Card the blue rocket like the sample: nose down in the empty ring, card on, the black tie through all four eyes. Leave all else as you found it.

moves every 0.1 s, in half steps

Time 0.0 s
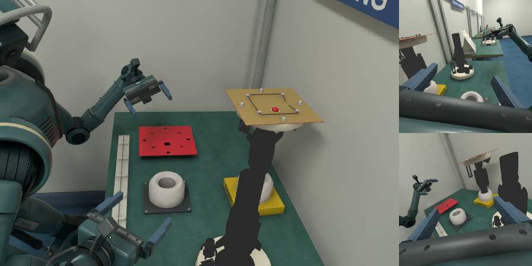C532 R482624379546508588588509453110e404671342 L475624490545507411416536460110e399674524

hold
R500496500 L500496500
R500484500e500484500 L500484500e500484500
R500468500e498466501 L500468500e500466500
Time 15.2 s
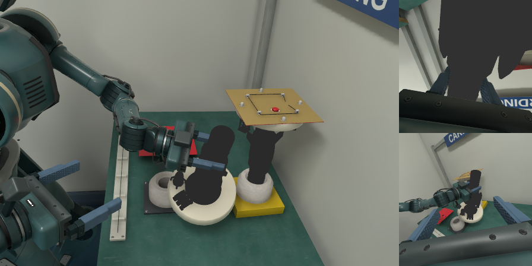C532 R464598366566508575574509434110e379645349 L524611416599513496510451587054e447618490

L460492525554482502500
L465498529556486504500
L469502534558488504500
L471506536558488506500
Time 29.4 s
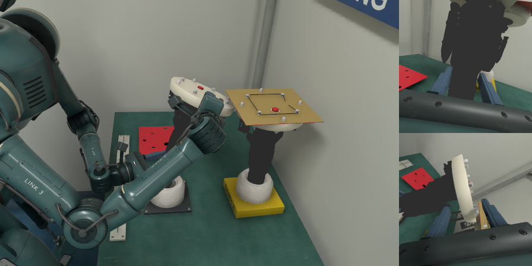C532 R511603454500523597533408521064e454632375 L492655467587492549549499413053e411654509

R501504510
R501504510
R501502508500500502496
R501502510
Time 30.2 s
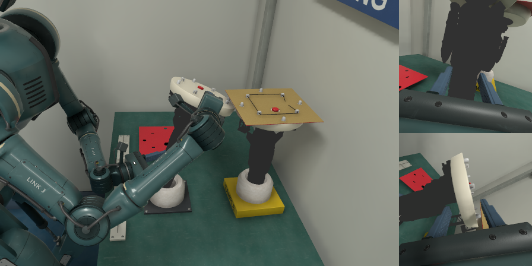C532 R511605458499523597534408522060e454632377 L492655467587492549549499413053e411654509

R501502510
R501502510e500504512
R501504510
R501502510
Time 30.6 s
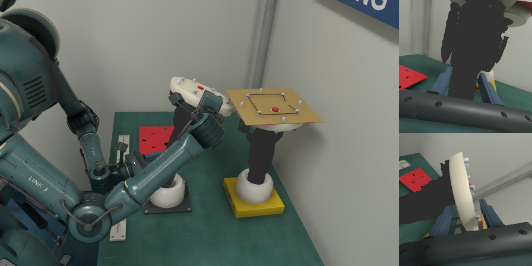C532 R511605461500523597534408522056e454632379 L492655467587492549549499413053e411654509

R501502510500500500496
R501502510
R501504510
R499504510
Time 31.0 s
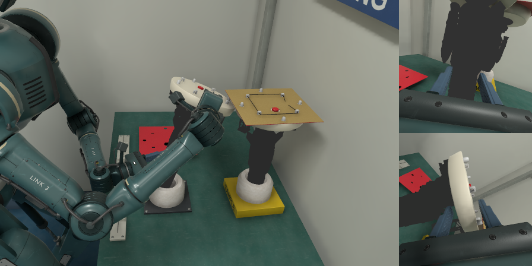C532 R511606463500523597534408522052e455632381 L492655467587492549549499413053e411654509

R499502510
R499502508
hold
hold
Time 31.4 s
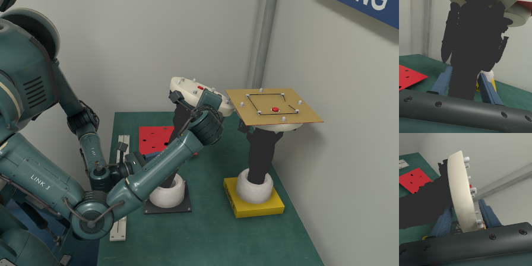C532 R511606465500523597534408522052e455633382 L492655467587492549549499413053e411654509

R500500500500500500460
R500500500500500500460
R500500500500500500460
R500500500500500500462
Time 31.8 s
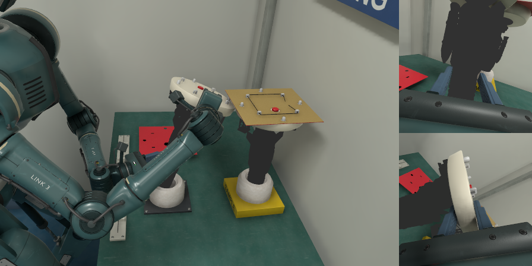C532 R511606465500523597534408521030e455633382 L492655467587492549549499413053e411654509

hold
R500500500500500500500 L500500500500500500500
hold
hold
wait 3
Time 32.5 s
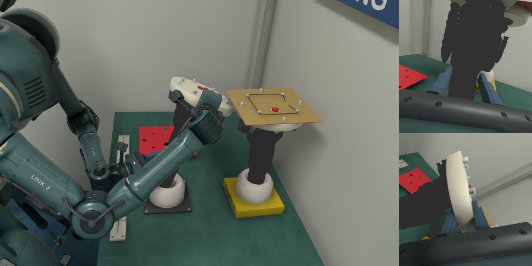C532 R511606465500523597534408521027e455633382 L492655467587492549549499413053e411654509

L500500500500500500527
hold
hold
L500500500
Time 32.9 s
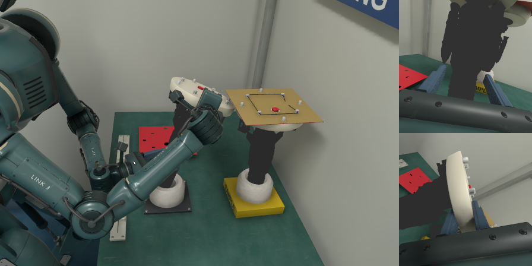C532 R511606465500523597533408521027e455633382 L492655467587492548549499413080e411654509

hold
hold
L498500498
L485500492
L470500484
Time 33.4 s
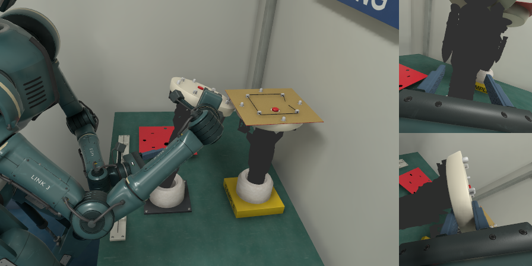C532 R511606465500523597533408521027e455633382 L490655466587492549549499413080e411654508

L451500473
L438500469
L434502478497506495500
R498500498 L438506495491514491500e456514528
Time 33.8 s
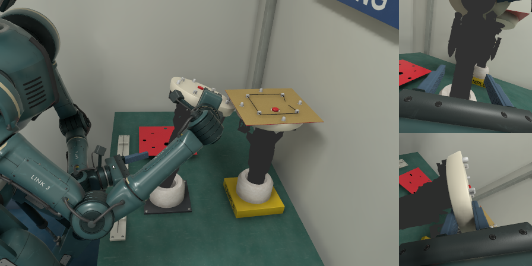C532 R511606465500522597533408521027e455633382 L477655461589491546545496411080e405656506

R491496495502502498500 L445514528478526485500e442512577
R481494489503504494500 L451518560465538479500
R472488484506506489500 L456518579453538477500
R465486479506508487500 L464516582446530482500e476466622
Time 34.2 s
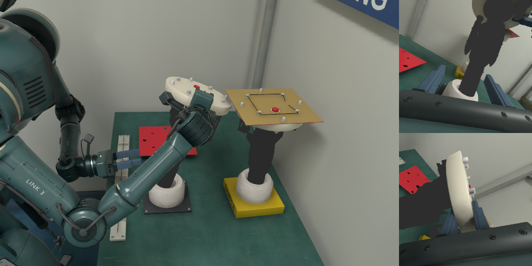C532 R507604462506520598528406517027e451636379 L467659474596486524518464408080e394656529

R461484474508508485500 L472514579441514489500e491464592
R459484476508508485500 L483510576436500495500e487472563
R459486478508508485500 L492508568436488499500e481486532
R458488480508508485500 L498506558439478503500
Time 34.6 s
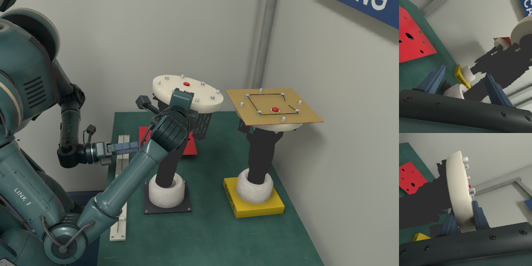C532 R499601458513514598519402512027e443642373 L463661488596492528514430430080e390650545

R460488480510508485500 L499506550443470504500
R460490482508508485500 L498510544445464504500
R458492482509508483500 L496512540445460502500
R458494484508508485500 L492514539445460500500e473518466
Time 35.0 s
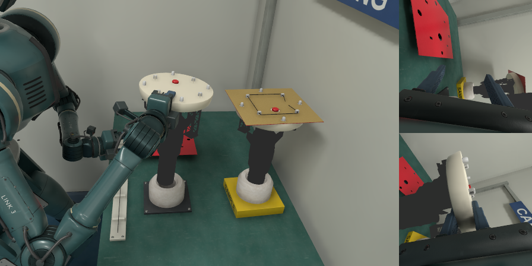C532 R489599453522505597506400504027e433647369 L463663500584514553529407479080e386652541

R468494487508506489500 L484518540448460498500e458518468
R477494491505504491500 L478522541450462497500
R488498496 L477522535460470496500
R498500500502500498500 L478518525472480496500
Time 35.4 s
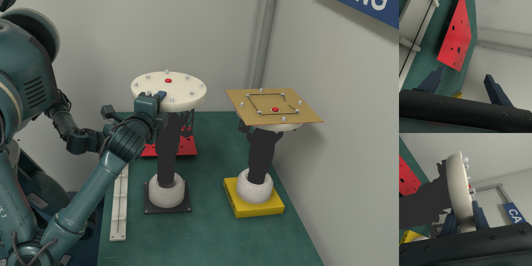C532 R485598451525501597501400501027e427650367 L458668508570532564527405518080e378655536

R500498500 L488512514484488496500
hold
hold
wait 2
R500500500
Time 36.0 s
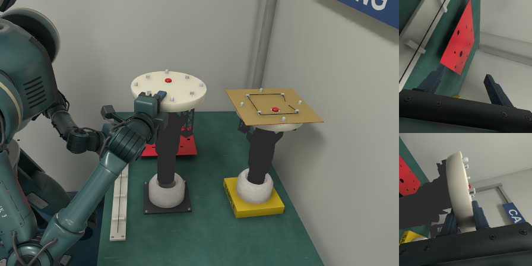C532 R485598451525501597500400501027e426650367 L457669509568534565525406523080e376655536

R500504502502502498500
R499508504
R499508504
R500510502
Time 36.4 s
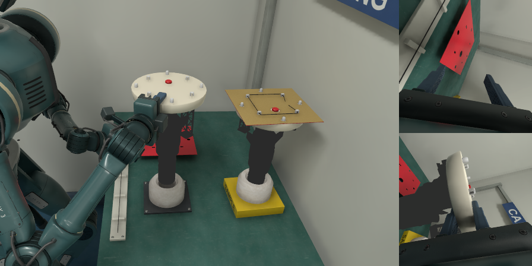C532 R485600451526501597500400501027e425650367 L457669509568534565525406523080e376655536

R500510500
R500510500
R500510500
R500510500
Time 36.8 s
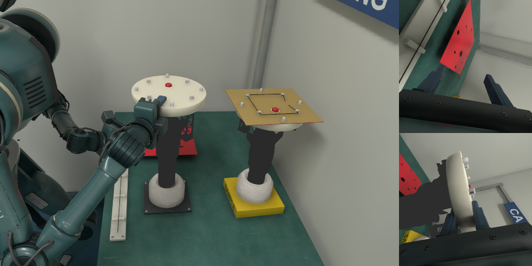C532 R485602452526501597500400501027e423651367 L457669509568534565525406523080e376655536

R500508500 L498500500
R500508500
R500510500
R500510500
